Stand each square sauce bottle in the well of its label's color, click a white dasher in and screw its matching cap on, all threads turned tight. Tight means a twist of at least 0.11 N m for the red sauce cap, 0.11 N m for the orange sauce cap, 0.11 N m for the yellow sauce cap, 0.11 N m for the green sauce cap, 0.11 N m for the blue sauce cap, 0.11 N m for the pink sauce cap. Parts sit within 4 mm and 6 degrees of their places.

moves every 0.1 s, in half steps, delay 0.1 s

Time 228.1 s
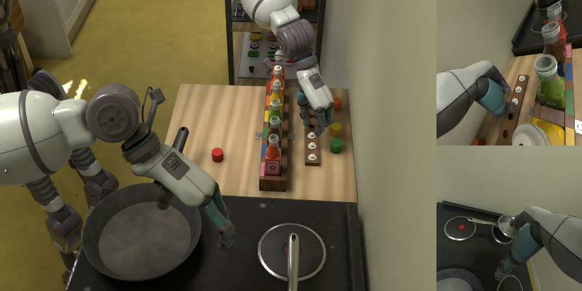C545 R480688394500600500584499445119t521486652i530630654m506630655e344647391 L553754522500600500443500582013t521465653i523418655m508446593e487669641

hold
L501500498
hold
hold
hold
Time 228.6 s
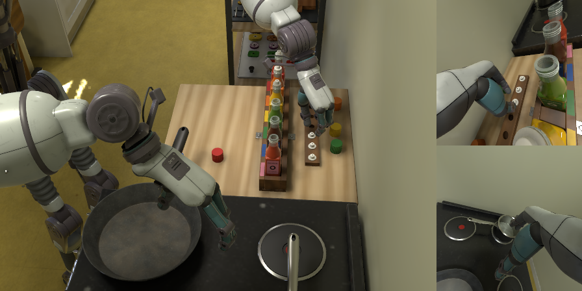C545 R480688394500600500584499445119t521486652i530630654m506630655e344647391 L554754522500600500443500582013t521465653i523418655m508446593e488670640

L499518502t500497500i500503500
L499532504t500496500i500505500
L499536504t500496500
L499526502t500496500i500505500
L499516502t500496500i501505500
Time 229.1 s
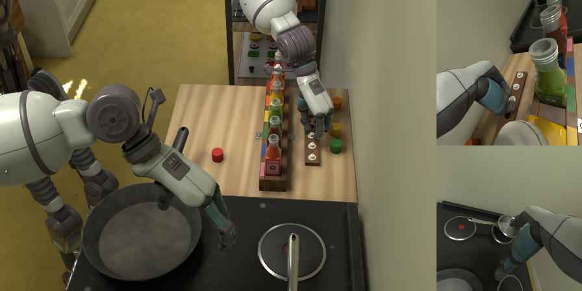C545 R480688394500600500584499445119t521486652i530630654m506630655e344647391 L554760522500600500443500582007t521461653i523423655m508446593e487672640

Lt500496500i501505500
Lt500496500i501505500
Lt500496500i501506500
L499508502t500496500i501507500
L499504502t500501500i501508499
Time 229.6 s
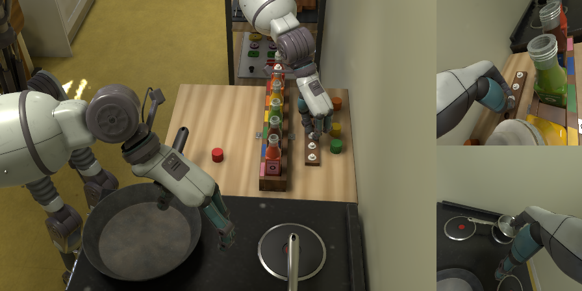C545 R480688394500600500584499445119t521486652i530630654m506630655e344647391 L554760522501600499443501582000t521457653i524427656m508446593e487672640

L498478501t500497499i501506498m500500499
L498444501t501492497i502509496m501500497
L498402499t502485496i502511496m501501496e502456517
L494384498i501510496m500500496e501450519
L488380499t501489497i501509497m500500496e499454518
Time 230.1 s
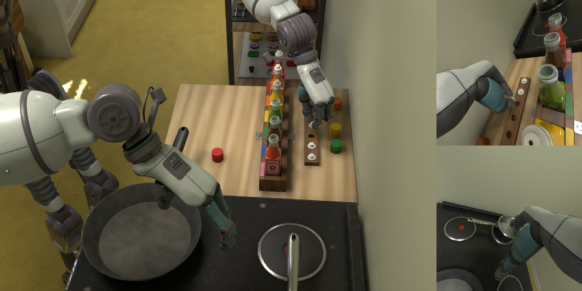C545 R480688394500600500584499445119t521486652i530630654m506630655e344647391 L553746522501600500443501582000t521456653i525429655m509446590e487668642

L478384496i501511497m500500496e497458518
L464388495t502488496i502513496m500500496e495460519
L446404494m500500496e494466521
L418438489m500500496
L402474488m500500496
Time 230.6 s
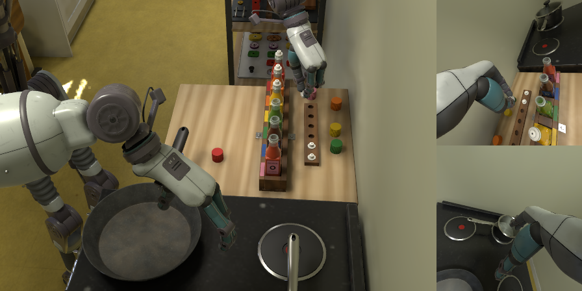C545 R480688394500600500584500445119t521486652i530630654m506630655e344647391 L543718521501600500443501582000t521455653i524429655m509446584e486657648

L414502490
L440516492m500499497
L470516496
Lt502490497i502511496m500498498
Lt502494499i501507498
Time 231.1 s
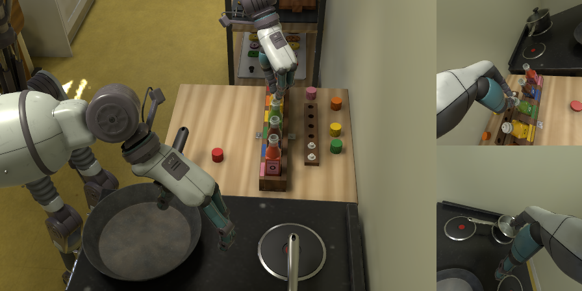C545 R480688394500600500584499445119t521486652i530630654m506630655e344647391 L527718519501600500443501582000t521455653i524429655m509445579e484657652

L500500500t502495499i501505499m500500501
Lm500501502
Li501506498m500501503
Lt501494498
L500500500
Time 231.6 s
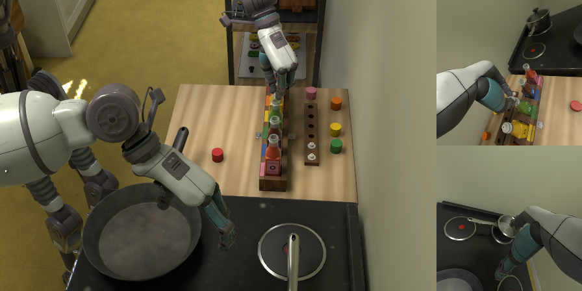C545 R480688394500600500584499445119t521486652i530630654m506630655e344647391 L527718519500600500443500582000t522456653i524429656m509445581e484657652

hold
L498500499
hold
hold
L500504500498500499500t501493498i501507498
L498510499495500497500
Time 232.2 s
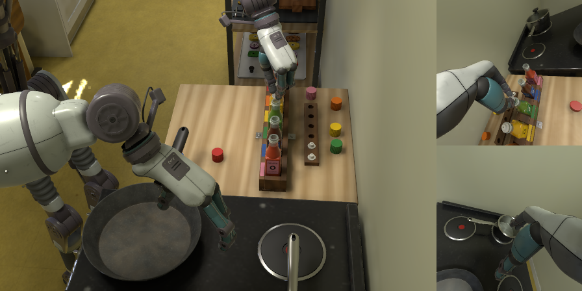C545 R480688394500600500584499445119t521486652i530630654m506630655e344647391 L527718519500600500443500582000t522456653i524429655m509445581e484657652

L498514501m500500499
L498516501
L500520500
L501524498
L501524498
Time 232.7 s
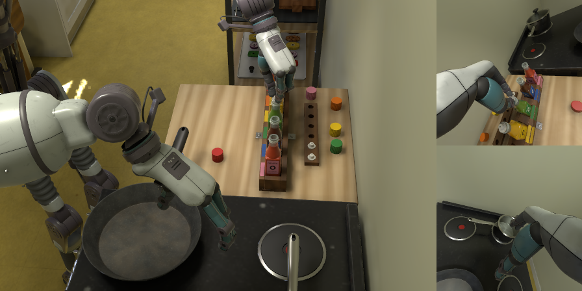C545 R480688394500600500584499445119t521486652i530630654m506630655e344647391 L526722519502600498443503582000t522456653i524429655m509445580e484659653

L500532500t502491498i501508498m500499499
L499536502t501490498i502510497e501504498
L502536501t501489497i502512496
L502536501t502488497i502513496m500500499
Lt502487496i502514495
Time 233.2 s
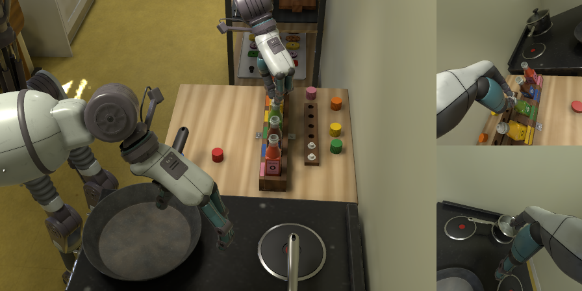C545 R479688394501600500584499445119t521486652i530630654m506630655e344647392 L526723518503600497443504582000t521456653i525430655m509444580e484658653

L501524502t502486496i502515495
L501512502
L502502501
L502492501
L502492501
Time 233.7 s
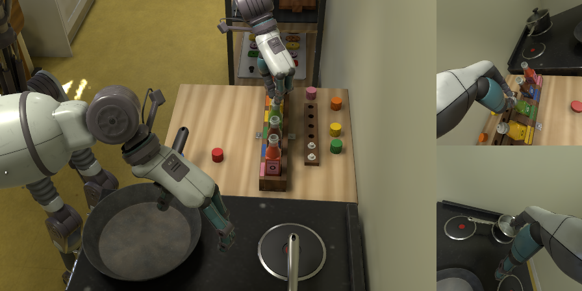C545 R480689394500600500584500445119t521486652i530630654m506630655e344647391 L526722518502600497443503582000t520456653i524430655m509444579e484658653

Lt502488497i502512496
L498494499t502486496i502513495
Li502514495
hold
hold
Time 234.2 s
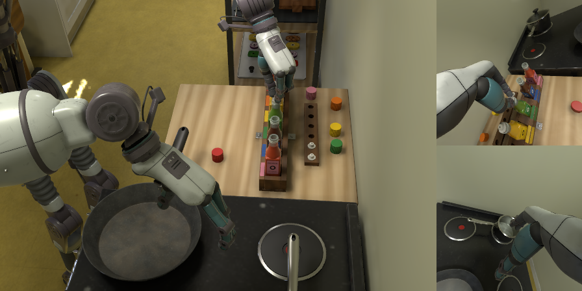C545 R480687394501600500584499445119t521486652i530630654m506630655e344647391 L526721518502600498443503582000t520456653i524430655m509444579e484658653

L500506500t502489497i502511497
L500510500t501496499i501504499
Lt500501500i500500499
Li500499500
L500504500t500501500
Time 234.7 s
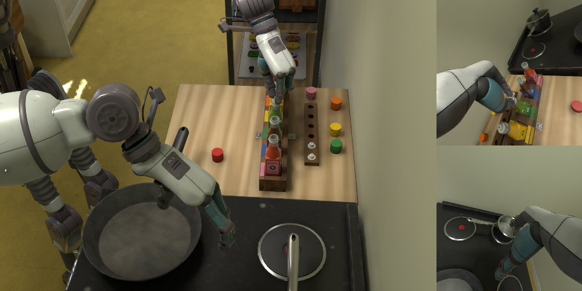C545 R480688394501600500584499445119t521486652i530630654m506630655e344646391 L526722518502600498443503582000t520457653i524429655m509444579e484658653

L502500501i500499500
L504478499t500503500i499497500
L516456496500502500500t501507500i499492499m500501503
L549464486500504500500t501509499i499490499m500502505
L582496478501506502500t501505500i499493500m500501509e522496456
L594536475501506502500m500499506e525508447
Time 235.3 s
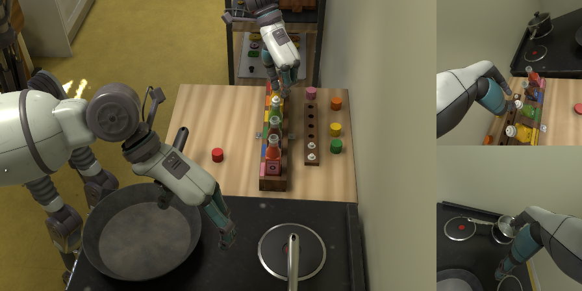C545 R480687394501600499584499445119t521486652i530630654m506630655e344646391 L531715517502600497445503583010t521464653i524422655m509445581e485657651

L585566477502506501500m500500504e520522447
L562592483502504499500t500499500m500500503e514534456
L544602491501504498500m500500503e510538463
L524610496501506498500m500500503e504542470
L515608498501506498500m500500503e501542473
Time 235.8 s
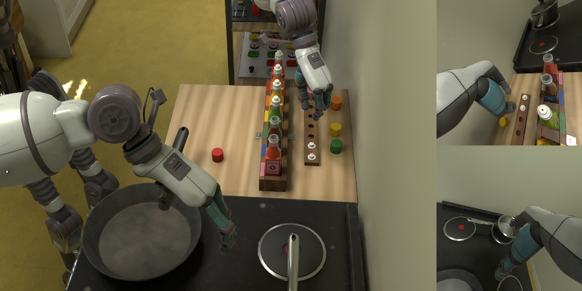C545 R480688394500600500584500445119t521486652i530630654m506630655e344647391 L550733512500600499449501586013t521466653i523418655m509446589e490662638

L507594498501504498500e499536479
L502578501500504500500
L500542500
L500512500501500498500m500500501
hold
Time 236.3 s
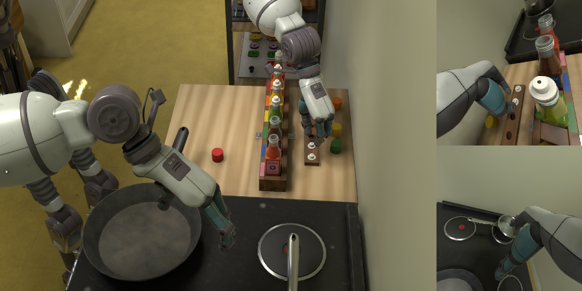C545 R480688394500600500584499445119t521486652i530630654m506630655e344647391 L553754512500600500453500588013t521465653i523419655m509446592e490671633

hold
hold
hold
hold
L502500501
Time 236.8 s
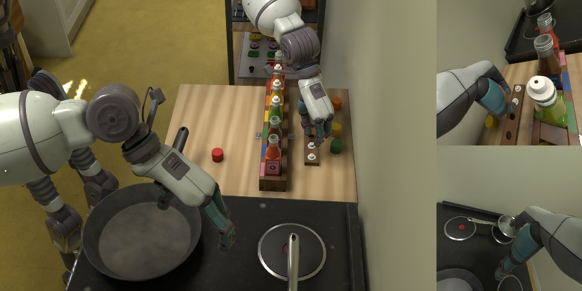C545 R480688394500600500584499445119t521486652i530630654m506630655e344647391 L552754512501600500452500588013t521465653i523419655m509446593e490671633

hold
L500500500
hold
hold
L500518500t500496500i500505500
L498532501t501495500i501506500
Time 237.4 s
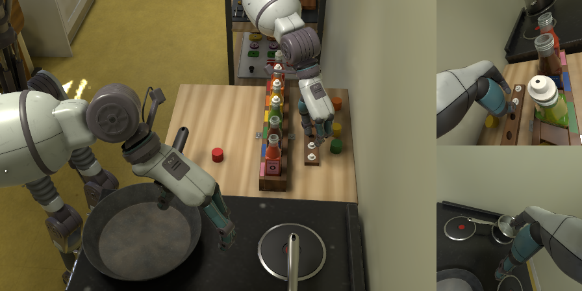C545 R480688394500600500584499445119t521486652i530630654m506630655e344647391 L553754512501600500452500588013t521465653i523419655m509446593e490671633

L498536501t500495500i501507500
L500526500t500495500i501507500
L500516500t500496500i501506500
Lt500496500i501506500
Lt500495500i501507500
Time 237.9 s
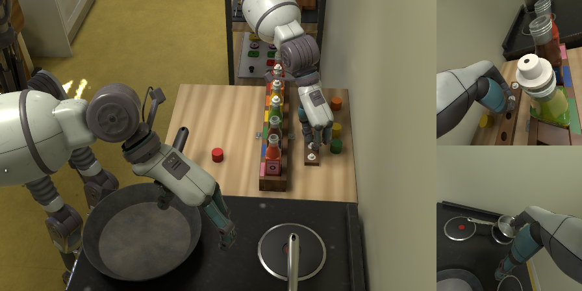C545 R480688394501600500584499445119t521486652i530630654m506630655e344646392 L553760512501600500452501588001t521458653i524428656m509446593e490674632

Lt500498499i501505498
Lt501493497i502509496m500500497
L499504502t501489496i502513495m500501496
L497476503
L498440501m500500496e503470511
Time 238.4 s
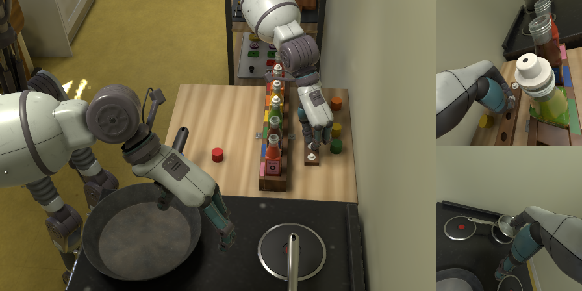C545 R480688394500600500584500445119t521486652i530630654m506630655e344647391 L553760512501600500452501588000t521457653i525430655m509446591e490674632

L499400498t502489497m500500496e504454516
L493382496m500500496e504450518
L485380494m500500496e502454517
L478380490e502456515
L460388481m500500496e501458511
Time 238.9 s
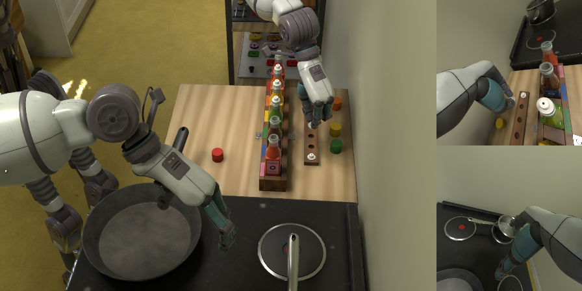C545 R480688394500600500584500445119t521486652i530630654m506630655e344647391 L551736512502600500452501588000t521457653i524431655m509446585e490664636

L438406477t501493498i501507497m500500496e500464506
L416440467m500499497e499476502
L403478462t500502502i500498502m500500512e502490494
L414510467t500500502i500499502
L443516474t500498501i500500501
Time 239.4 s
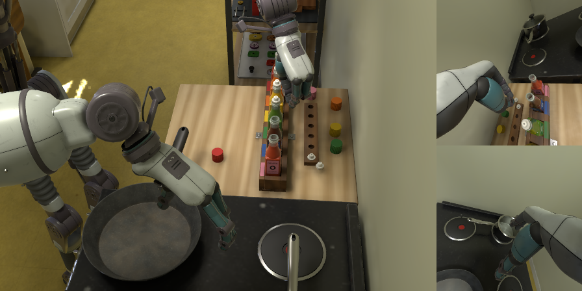C545 R480688394500600500584499445119t521486652i530630654m506630655e344646392 L533716504502600500452501588000t521452652i525436654m509446583e490656638

L473512486t500495500
Lt501495498i501505498m500499500
Lt501494498i501507498m500500496
Lt500496499i500505499
Li500504499m500500496
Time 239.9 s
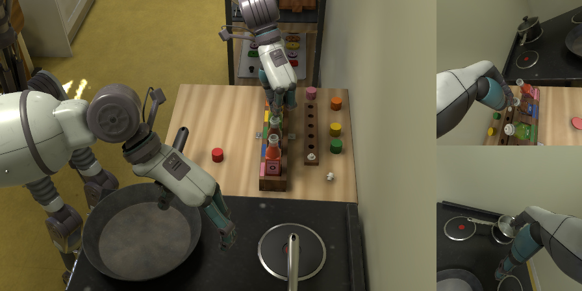C545 R480688394500600500584499445119t521486652i530630654m506630655e344647391 L525718501501600500452500588000t521451653i525435655m509446592e491657636

L500500500i500503499m500500497
Lt500497499i500501500m500500499
Li500501500m500500501
Lm500500503
Lt501496499i501503499m500500502
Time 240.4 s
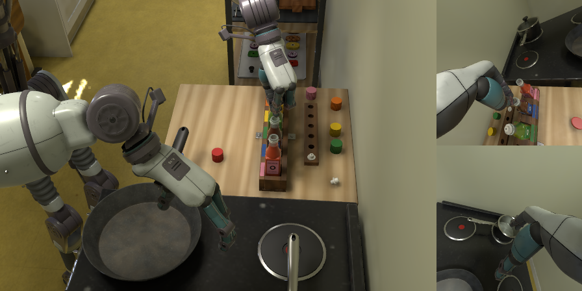C545 R480688394500600500584499445119t521486652i530630654m506630655e344647391 L525718501501600500452500588000t521452654i525435655m509446588e491657636

Lt501496499i501502499
R500500500 Lt500497499i500501500
Lt500498499i499498500m500500501
Li499498500m500500502
Li500499500
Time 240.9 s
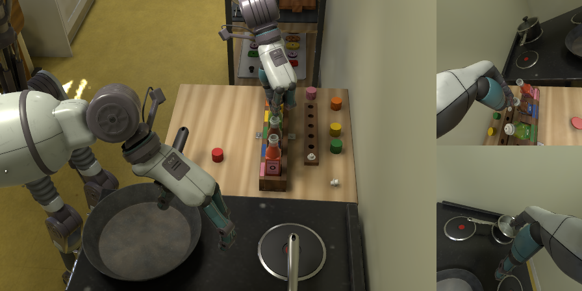C545 R480688394500600500584499445119t521486652i530630654m506630655e344647391 L525718501501600500452500588000t521453654i525437655m509446591e491657636

hold
hold
hold
hold
Lm500500499
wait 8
Li500497501
hold
hold
Lt501495498i501503499m500500499
L511502499
L537504500500504500500t500502499i499496500m499500500
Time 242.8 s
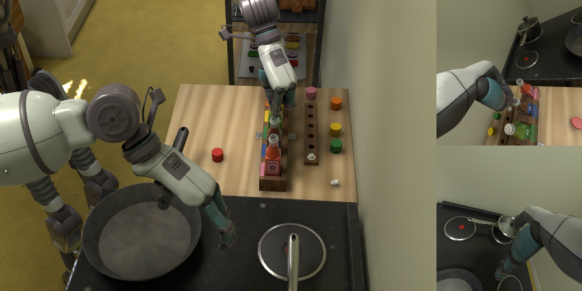C545 R480688394500600500584499445119t521486652i530630654m506630655e344647391 L525718501501600500452500588000t521452653i526435655m509446590e491657636

L566514499500508500500t500511500i498484501m500500502
L589532499500512500500t500515500i497479501m500500503
L593554500500514500500t500512500i497481500
L581578501498514499500t500506500i499493499e507530467
L556598500498512499500
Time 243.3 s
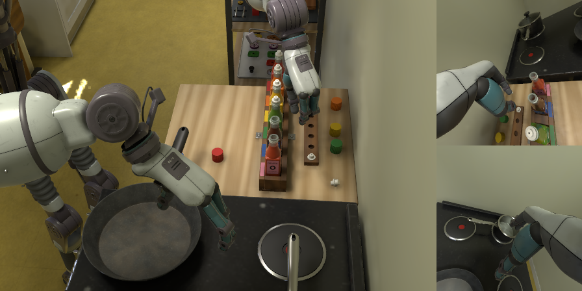C545 R480688394500600500584499445119t521486652i530630654m506630655e344647391 L542725501501600501460500592013t521465653i523418656m509446593e492661631

L531608500501512498500
L512602501501512498500t501499501
L504586501499510498500e496538484
L500562500498506499500t500499500e497524489
L500530500
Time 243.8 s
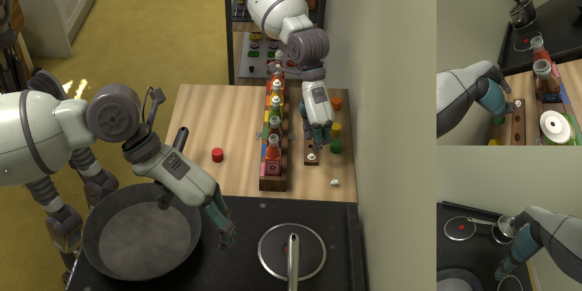C545 R480688394500600500584499445119t521486652i530630654m506630655e344647391 L551750501501600500470500595014t521466653i523417655m509446593e492672624

L500508500500502500500
hold
hold
R500500500 L498516499t500498500i500502500
L500532500t500496500i500504500
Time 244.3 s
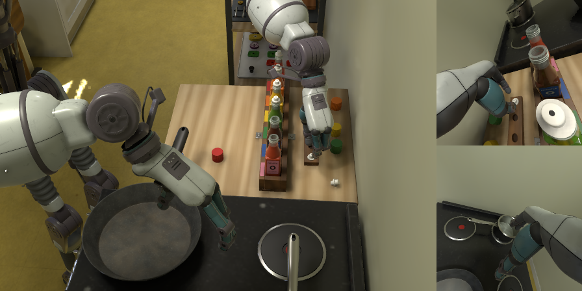C545 R480688394500600500584499445119t521486652i530630654m506630655e344647391 L551754501501600500472500596014t521466653i523417655m509446593e492674623

L500536500i500504500
L500526500t500497500i500504500
L500514500t500497500i500504500
Lt500497500i501504500
Lt500496500i501504500
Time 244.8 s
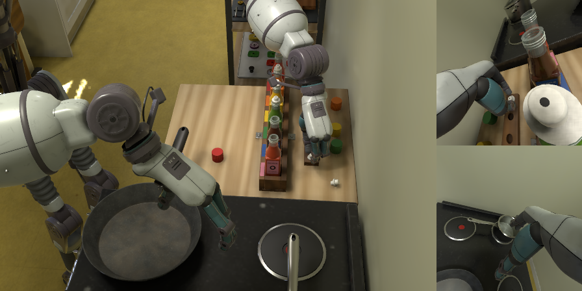C545 R480688394500600500584499445119t521486652i530630654m506630655e344646391 L551760501500600500472500596007t521462653i523423655m509446593e492677621

Lt500496500i500505500
Lt500496500i500505500
Lt500495500i500506500
Lt500495500i501507500
Lt501498499i501504498
